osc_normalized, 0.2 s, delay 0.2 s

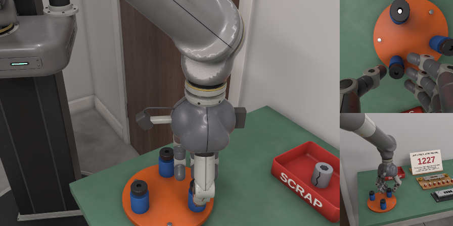R 449 431 872, 0 0 -100, -100 9 0, 36, tips 0 -31 176, 30 28 178, 0 29 178, -30 28 178. Base. Camera 881 323 1315, -82 11 -56, 13 99 1

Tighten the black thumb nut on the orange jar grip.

[0.006, 0.000, -0.008, 0.000, 0.000, 0.000, 0.52, 0.000, 0.000, 0.000, 0.000, 0.000, 0.000, 0.000, 0.000, 0.000, 0.000, 0.000, 0.000, 0.000, 0.000, 0.000]
